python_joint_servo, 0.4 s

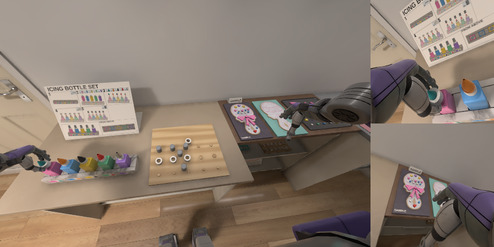R joints 110 104 -111 127 50 -64 62, 332 -450 1061, 0 0 -100, 88 -48 0, 96, tips 15 -12 123, 21 106 124, 4 106 125, -13 107 122. L joints 55 88 -79 91 59 -25 42, 386 534 938, 0 0 -100, -96 -28 0, 27, tips 15 -22 124, 24 -64 126, 6 -64 125, -10 -42 56. Torso joints 537. Base. Camera 84 -12 1430, 65 -10 -75, -15 -99 0
right.servo_j([1.916, 1.818, -1.934, 2.215, 0.876, -1.111, 1.076])
right.gripper.move(0.096)
right.move_thumb(0.015, -0.012, 0.123)
right.move_index(0.021, 0.106, 0.124)
right.move_middle(0.004, 0.106, 0.125)
right.move_ring(-0.013, 0.107, 0.122)
left.servo_j([0.957, 1.541, -1.382, 1.592, 1.035, -0.444, 0.734])
left.gripper.move(0.027)
left.move_thumb(0.015, -0.022, 0.124)
left.move_index(0.024, -0.064, 0.126)
left.move_middle(0.006, -0.064, 0.125)
left.move_ring(-0.010, -0.042, 0.056)
torso.move(0.537)
base.move(0.000, 0.000, 0.000)

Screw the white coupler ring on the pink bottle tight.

right.servo_j([1.916, 1.818, -1.933, 2.216, 0.875, -1.112, 1.076])
left.servo_j([0.940, 1.521, -1.362, 1.427, 1.923, -0.392, -0.437])
left.gripper.move(0.012)
left.move_thumb(0.016, -0.036, 0.121)
left.move_index(0.023, -0.055, 0.123)
left.move_middle(0.006, -0.058, 0.123)
left.move_ring(-0.010, -0.043, 0.056)
